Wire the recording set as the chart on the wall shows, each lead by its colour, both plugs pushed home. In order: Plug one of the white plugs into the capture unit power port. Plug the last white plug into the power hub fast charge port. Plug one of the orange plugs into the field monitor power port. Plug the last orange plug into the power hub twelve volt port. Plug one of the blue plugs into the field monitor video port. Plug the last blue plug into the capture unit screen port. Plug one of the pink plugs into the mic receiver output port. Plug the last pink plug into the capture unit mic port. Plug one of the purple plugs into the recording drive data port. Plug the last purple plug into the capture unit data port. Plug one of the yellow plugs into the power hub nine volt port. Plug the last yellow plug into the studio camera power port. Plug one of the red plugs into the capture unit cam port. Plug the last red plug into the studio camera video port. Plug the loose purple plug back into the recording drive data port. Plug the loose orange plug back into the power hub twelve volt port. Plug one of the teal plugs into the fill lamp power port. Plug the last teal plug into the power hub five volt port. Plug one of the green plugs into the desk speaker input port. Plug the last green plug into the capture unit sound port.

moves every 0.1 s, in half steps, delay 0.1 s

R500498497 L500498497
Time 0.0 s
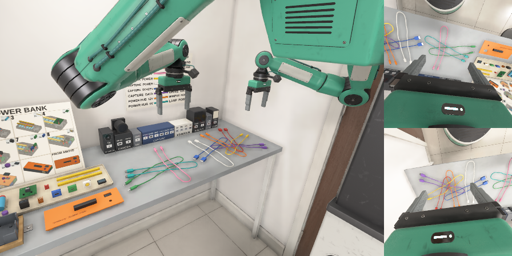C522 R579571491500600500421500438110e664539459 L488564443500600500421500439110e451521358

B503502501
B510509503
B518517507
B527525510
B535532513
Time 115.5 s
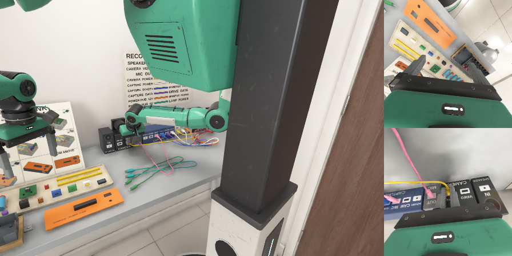C522 R427627495471587540419500441011e532568446 L397587378500600500463500407110e389510288

R492498515
hold
hold
R495498510
R497498505504500505515
R500498503503500503508
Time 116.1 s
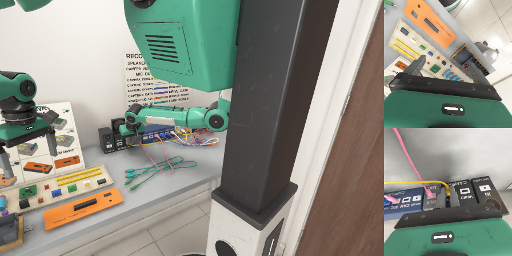C522 R427627495472587540419500442011e531568446 L397587378500600500463500407110e389510288

R502494499
R511476491
R522454492
R546448508501506502500
R570454530501512502516
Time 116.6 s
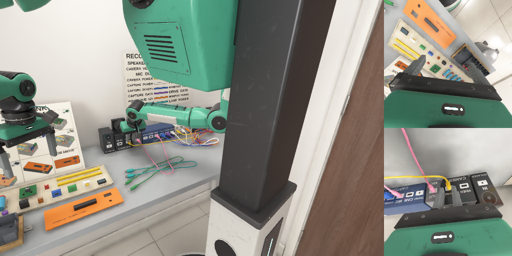C522 R429620494471587541419500442019e534569445 L396587378500600500463500407110e389510288

R586476548500518500500e557506512
R593492560500520500500
R596500563500522500500
R594500561500522500500
R594498561500522500500
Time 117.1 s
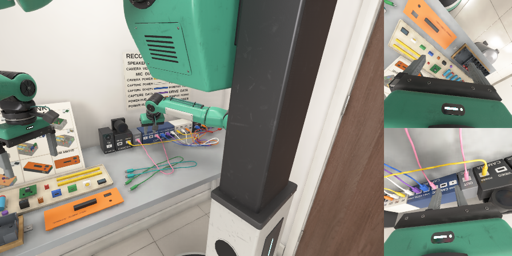C522 R453616509478586545410499457035e550571447 L397587378500600500463500407110e389510288

R593500560500520500500
R593500560502520499500e547494515
R594500561502522499500
R594500561500522500500
R596498563500520500500
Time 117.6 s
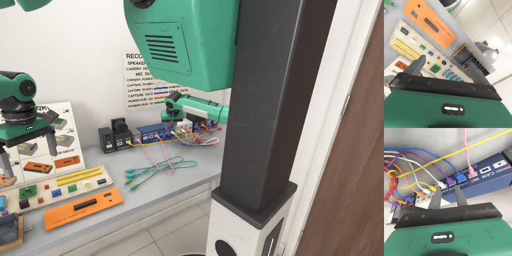C522 R478616526488587549403499476035e563569450 L396587378500600500463500407110e389510288

R596498563500520500500
R593500560500522500500
R593500560500522500500e534488518
R595500559500520500500
R595500559500520500500
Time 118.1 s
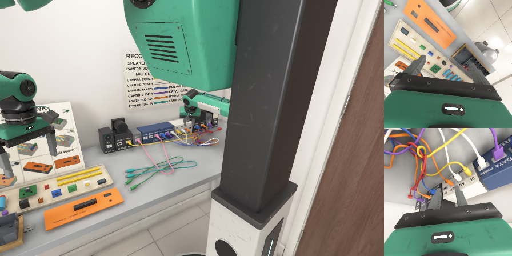C522 R504616543497587550400499496035e574567453 L396587378500600500463500407110e389510288

R593500560502520499500
R593498560502520499500
R593498560500522500500
R593498560500522500500
R593500557500520500500e519484531
